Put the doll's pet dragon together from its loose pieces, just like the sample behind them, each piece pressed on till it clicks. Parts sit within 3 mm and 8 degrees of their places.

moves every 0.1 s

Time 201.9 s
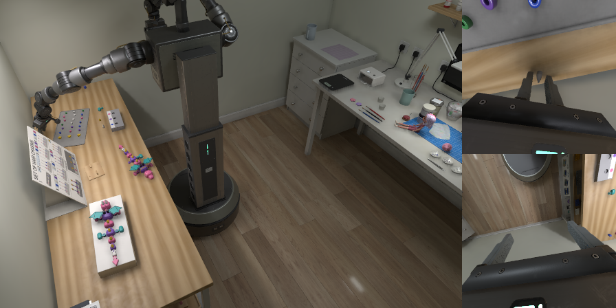C543 R384718751500600500411500455110e445618743 L208817646458590511476500403025e289719629

L501503500500500501475
hold
hold
hold
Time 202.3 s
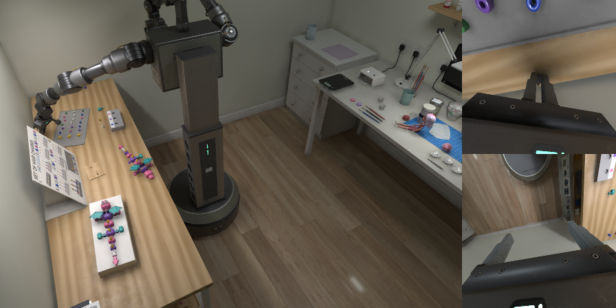C543 R384718751500600500411500455110e445618743 L209818646457590511476500403011e290719629

L500498500
L501488500500502500500
L504476499500505500500
L514466494500511500500
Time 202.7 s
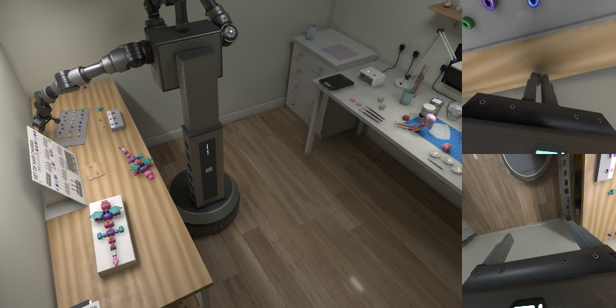C543 R384718751500600500411500455110e445618743 L209813646457590512473500404011e289714624

L527463489500516500500
L538468484500521499500
L546476481500524499500
L551484480501526499500
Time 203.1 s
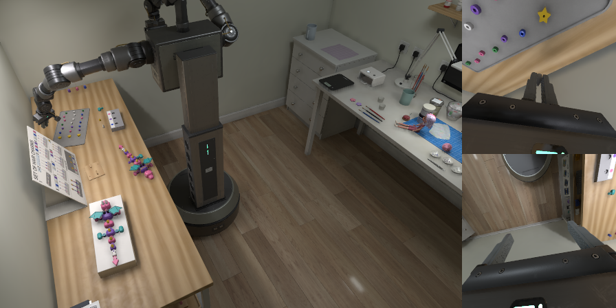C543 R384718750500600500411500455110e445618743 L220801641461590520452499412011e291695603

L554489479501528499500
L554493479500530499500e513469474
L555494478500532499500e513474478
L555496478501534499500
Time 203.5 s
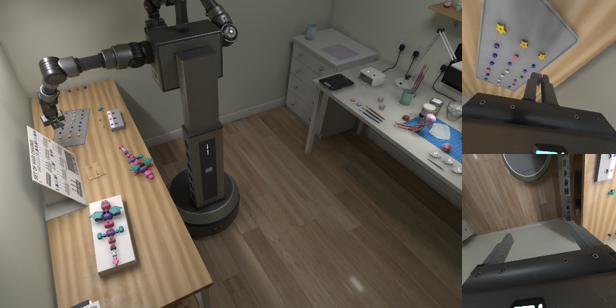C543 R384718751500600500411500455110e445618743 L242797633473590534421499439011e296681591

L555497476501535499500
L556498476500536499500
L556498476500537500500
L556499476500538500500
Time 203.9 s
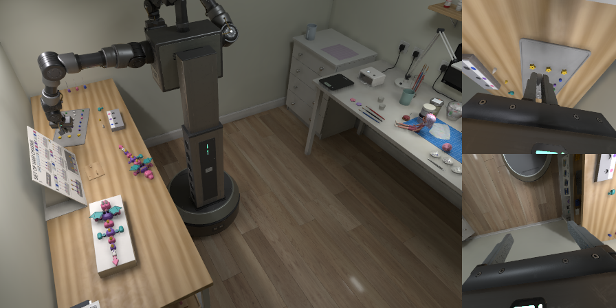C543 R384718751500600500411500455110e445618743 L268795622496590543400499491011e299674588

L555499475500539499500
L556499474500540499500
L556499474500540499500
L556500473500539500500
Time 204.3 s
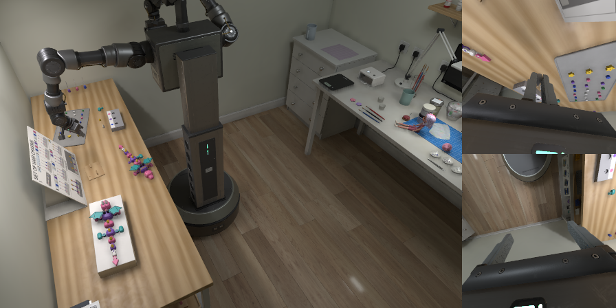C543 R384718751500600500411500455110e445618743 L291795611520590539411500546011e299670589

L555500473500539500500
L555500472499540499500
L554500472499540499500
L554501472500540499500
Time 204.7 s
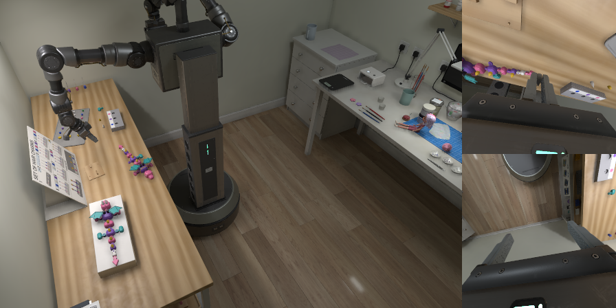C543 R384718751500600500411500455110e445618743 L314795600537590522450500586011e298667592

L553501472500539500500
L553501471500538500500
L552500471500537500500
L550501472499536500500
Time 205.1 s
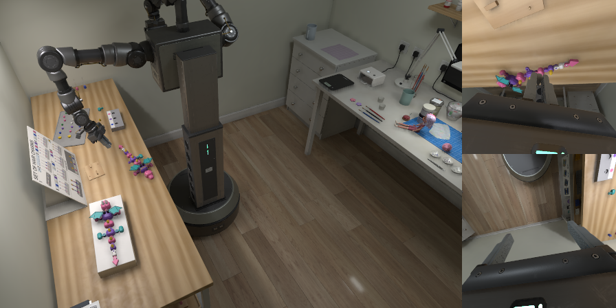C543 R384718751500600500411500455110e445618743 L336795588543590500502499600011e296670595

L550501471499535500500
L550502472500533500500
L549502473500531500500
L549503474500530500500
